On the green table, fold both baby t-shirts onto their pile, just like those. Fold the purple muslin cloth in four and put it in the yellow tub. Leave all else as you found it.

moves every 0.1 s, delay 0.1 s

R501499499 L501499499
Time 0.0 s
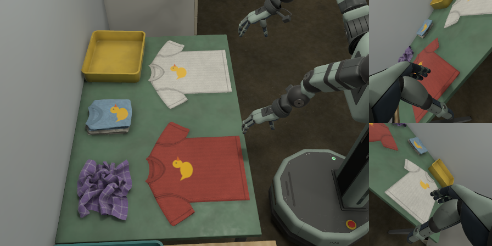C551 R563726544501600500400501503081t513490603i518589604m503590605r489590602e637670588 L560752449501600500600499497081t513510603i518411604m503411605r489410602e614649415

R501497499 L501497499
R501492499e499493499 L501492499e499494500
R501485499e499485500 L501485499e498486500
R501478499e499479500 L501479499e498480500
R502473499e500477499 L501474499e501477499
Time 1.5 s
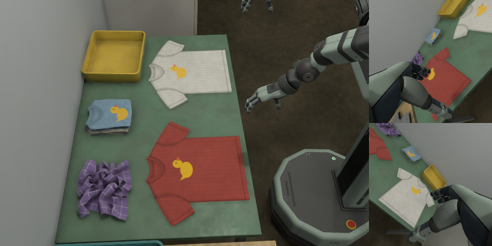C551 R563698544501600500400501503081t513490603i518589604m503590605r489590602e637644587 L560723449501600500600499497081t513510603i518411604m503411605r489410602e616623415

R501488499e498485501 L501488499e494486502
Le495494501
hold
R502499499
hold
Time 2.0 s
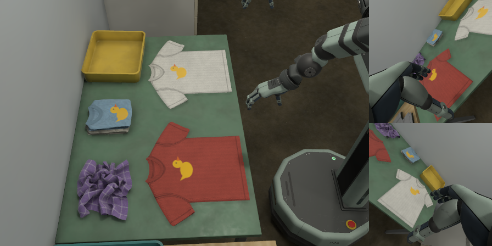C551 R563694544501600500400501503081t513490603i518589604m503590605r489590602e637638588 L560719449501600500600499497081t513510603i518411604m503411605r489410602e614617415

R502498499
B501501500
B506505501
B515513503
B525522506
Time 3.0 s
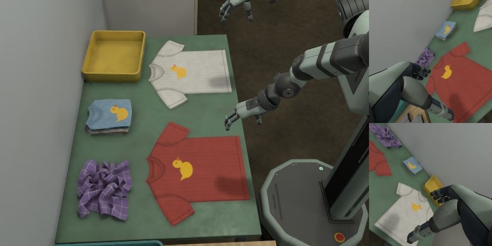C551 R539694522501600500400501500081t513490603i518589604m503590605r489590602e614638570 L539719427501600500600499500081t513510603i518411604m503411605r489410602e597617396

B548543510
B545541510
B541536510
B534530508
B526523506
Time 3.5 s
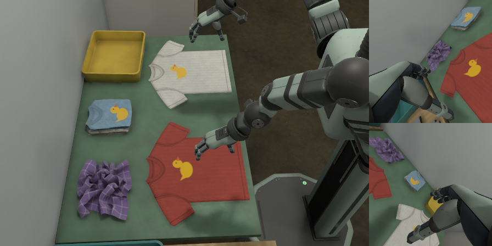C551 R511694494501600500400501496081t513490603i518589604m503590605r489590602e582638543 L515720399501600500600499504081t513510603i518411604m503411605r489410602e572617369

B517516504
B508507502
hold
hold
hold
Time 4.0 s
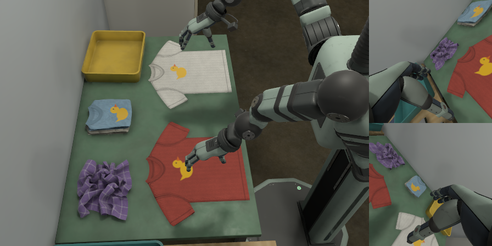C551 R507693489501600500400501495081t513490603i518589604m503590605r489590602e577638539 L511719394501600500600499505081t513510603i518411604m503411605r489410602e568617365

hold
hold
hold
hold
hold
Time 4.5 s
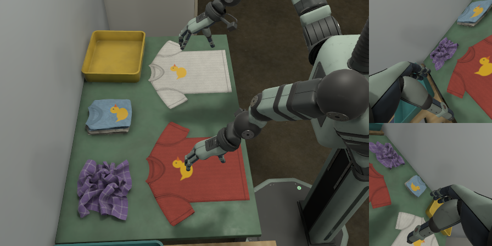C551 R506694489501600500400501495081t513490603i518589604m503590605r489590602e577638539 L511719395501600500600499505081t513510603i518411604m503411605r489410602e568617365

hold
hold
R498503496t500502501i500498501m500497500r500497500 L497502499t500498501i500502501m500503500r500503500
R494508492t500506501i500494501m500494500r500494500 L494504500t500494501i500506501m500506500r500506500
R490513487t500509501i500491501m500491500r500491500 L490507501t500491501i500509501m500509500r500509500
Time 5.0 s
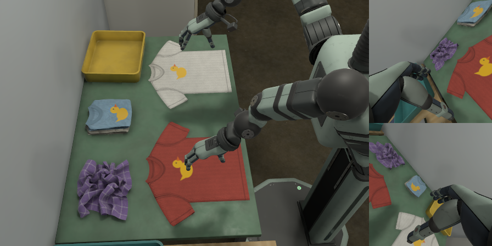C551 R506695489501600500400501495081t513491604i518588605m503588605r489588602e576638538 L510720395501600500600499505081t513509604i518412605m503412605r489412602e567617365

R488518484t500511500i500490500m500489500r500490500 L487510502t500489500i500510500m500511500r500510500
R485523482t500511500i500490500m500489500r500489500 L484513502500501500500t500489500i500510500m500511500r500511500
R484526480t500511500i500489500m500489500r500489500 L482515502t500489500i500511500m500511500r500511500
R484527479t500511500i500489500m500489500r500489500 L482516502500501501500t500489500i500511500m500511500r500512500
R484527480500499501500t500502500i500499500m500499500r500495500 L483517503t500498500i500501500m500501500r500506500
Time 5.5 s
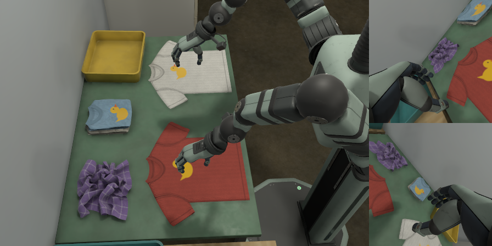C551 R498706480501600500400501495053t513506604i518572605m503572605r490572602e566637531 L502726396501600500600499504053t513494604i518428605m503428605r490427602e560622367

R485528481t500510500i500496500m500498500r500495500 L484518503t500490500i500504500m500502500r500505500
R485528482t500501500i500499500m500498500r500499500 L484518503501501501500t500499500i500501500m500502500r500501500
R485529482t500504500i500495500m500495500r500496500 L485518502t500496500i500505500m500505500r500504500
R486529482500499501500t500502500i500496500m500495500e475517483 L485519502500501500500t500498500i500504500m500505500
R487530483t500507499i500496499m500498499 L486520502500501500500t500492499i500505499m500502499
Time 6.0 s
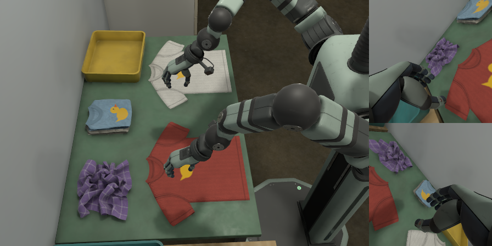C551 R489724469500600500400501494040t513513605i518565606m503566605r490565602e550643520 L492738398501600500600499502040t513486605i518435606m503434605r490435602e549633370

R488530484t501518496i500490498m500496499 L486520503t501481496i500510498m500505499
R488530484500499500500t500499500i500499500m500499500 L487520503500501501500t500501500i500501500m500501500
R488530484t500495501 L488521502500502501500t500505501i500498501
R489531485 L488521502
R490531485500499501500 L488522502500501500500
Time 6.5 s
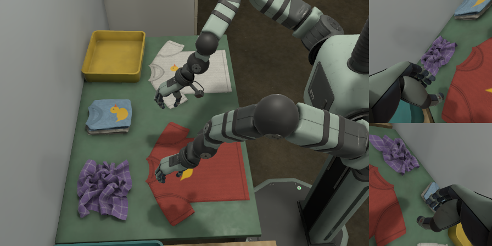C551 R482739462501600500400501493033t513517604i518562605m503564605r490564602e541650512 L485748399500600500600500500033t513482604i518438605m504436605r490436602e544642373

R490531486i500501500 L489522502500501500500
R490532487500499500500 L490522502
R491532488500499500500 L491523502500501501500
R492532488e489529484 L492524502500502500500
R492533488500498501500 L492525502500502500500
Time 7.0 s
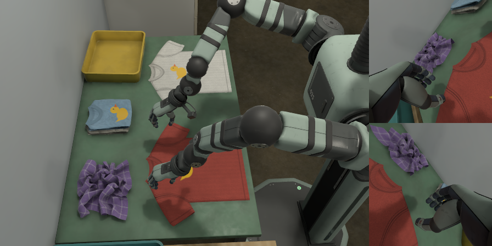C551 R477756455501600500400501491036t513515605i518564605m503564605r490564602e534661502 L479761401500600500600500498035t513484605i518437606m504436605r490436602e538653375

R492533489 L492526502
R494531491500498500500 L494524501500501501500
R496527492 L495521501
R497520495 L497516501500501500500
R499514497500499501500 L499511501500501500500
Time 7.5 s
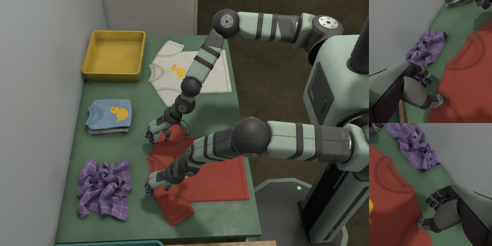C551 R473773450501600500401501488036t513515605i518564605m503564605r490564602e530675494 L475773402500600500600500496035t513484605i518437606m504436605r490436602e535666378

R500507498 L500505500
hold
L501499500
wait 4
R502498500 L502498500
hold
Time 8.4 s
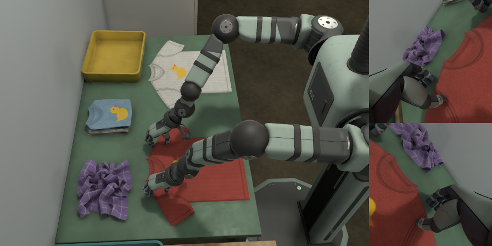C551 R473776449500600500401500487036t513515605i518564605m503564605r490564602e530678492 L474776402500600500600500495035t513484605i518437606m504436605r490436602e535669378

hold
L501499499
hold
R501501500 L501501499
R503503500 L502503500
R504505500 L503506500
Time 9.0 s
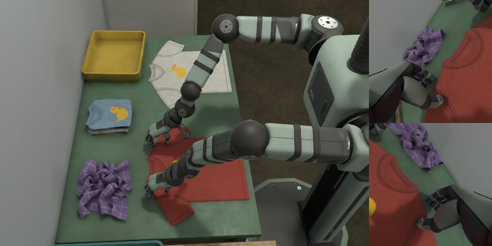C551 R473776449500600500401500488036t513515605i518564605m503564605r490564602e530678492 L474776402500600500600500495035t513484605i518437606m504436605r490436602e535669378

R504506500 L504506500
R504507499 L504506500
R504506499 L503506500
R503504500 L502505500
hold
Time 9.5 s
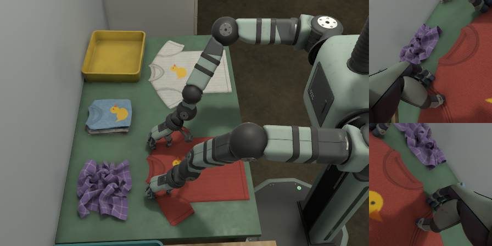C551 R475779449500600500401500487036t513515605i518564605m503564605r490564602e530680492 L476779402500600500600500495035t513484605i518437606m504436605r490436602e534672379

Lt500501500
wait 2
R501501500t500504500i500497500m500497500r500496500 L502502500t500496500i500504500m500503500r500504500
R501502500t500506500i500495500m500495500r500495500 Lt500495500i500506500m500505500r500505500
Rr500495500 Lr500505500
Rt500505500i500495500m500495500r500495500 Lt500495500i500506500m500505500r500505500
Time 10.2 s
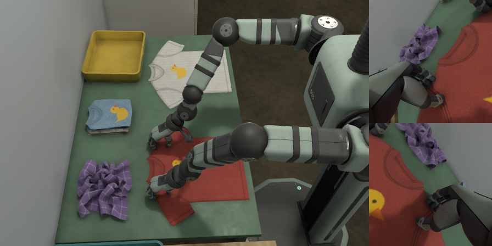C551 R475780449500600500401500487029t513518605i518560605m503560605r490560602e530681492 L476779402500600500600500495029t512482605i518441606m504440605r490440602e534673379

Rt500505500i500495500m500495500r500495500 Lt500495500i500506500m500505500r500505500
Rt500505500i500495500m500495500r500495500 Lt500495500i500506500m500505500r500505500
Rt500506500i500495500m500495500r500495500 Lt500495500i500507500m500505500r500505500
Rt500506500i500495500m500495500r500495500 Lt500494500i500507500m500505500r500505500
Rt500506500i500495500m500495500r500495500 Li500507499m500505500r500505500
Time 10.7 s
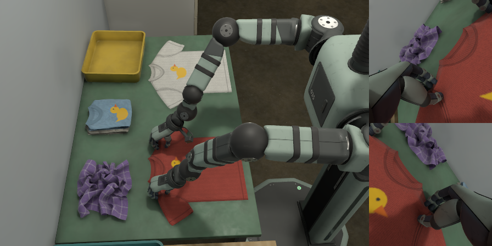C551 R475780449500600500401500487019t513523605i518554605m503554605r490554602e530681492 L476779402500600500600500495018t512478605i518448606m504446605r490447602e534673379

Rt500507499i500494500m500495500r500495500 L501503499t500493499i500508499m500505500r500505500
Rt500507499i500494500m500495500r500494500 Lt500493499i500507499m500505500r500505500
Rt500507500i500494500m500495500r500494500 Li500506500m500505500r500505500
Rt500505500i500493500m500495500r500494500 Lt501494500i500506499m500505500r500505500
Rt500505500i500493499m500495500r500494500 Lt501496500m500505500r500506500
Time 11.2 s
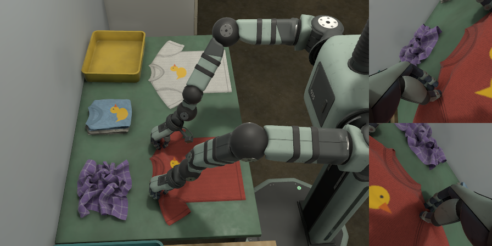C551 R475780449500600500401500487003t513530605i518546606m503546606r490545603e530681492 L476779402500600500600500495005t512473605i518457606m504454606r490455602e534673379

Rt500507499i500493498m500494499r500494500 Lt501499500i500505499m500505500r500506500
Rt500508499i500493498m500494499 Lm500506499r500505500
Rt500504499i500496499m500494499 Lt500495499i499502499m500503499
Rt501517494i498491496m500495497 Lt501483495i498507497m500503498
Rt503529487i497483492m501491495 Lt503471488i498514493m501505496
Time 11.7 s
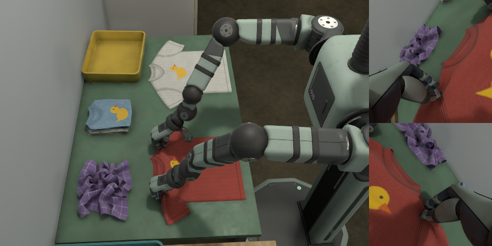C551 R474780449500600500401500487000t513530606i519543606m503542606r490539603e530681492 L475779402500600500600500495002t512474605i518459605m503459606r489461603e534673379

Rt505538480i497478489m501489493 Lt505465482i498519490m501508495
Rt505537480
hold
hold
hold
R501498500 L502498499
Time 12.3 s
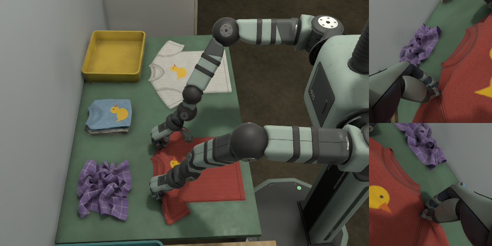C551 R475780449500600500401500487000t513531606i518543606m506543606r490539603e530681492 L476780402500600500600500495000t513470605i518459605m506459605r489462603e534673379

R501492500 L502492500
R501484500 L501485500t504467483
R501477500 L501477500
R502472500 L502472499
R502469500e502482506 L501469499
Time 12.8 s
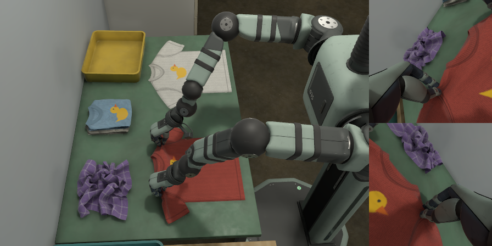C551 R474771449500600500401500487000t513531606i518543606m506543606r490539603e530674494 L476771402500600500600500495000t513470605i518458605m506459605r489462603e535665378

R500468500e503482507 L500468500
R499468500500500501500e503483506 L499469500500500501500
R499468499500500502500 L499469500500501502500
R499469500500500503500 L499468499500501503500
R499468500499500504500 L498468499500500504500e507482493
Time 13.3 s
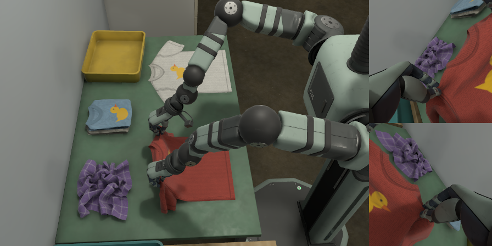C551 R474756449498600500401498488000t513531606i518543606m506543606r490539603e532666497 L475756402498600500600502494000t513470605i518458605m506459605r489462603e538654376

R498468500499499504500 L498468499501500504500
R498469500500499504500 L498469500501501504500
R497469499500499504500 L497469500500501505500
R497469499499500505500 L497469500500501505500
R497469500499500505500 L497469499500500504500
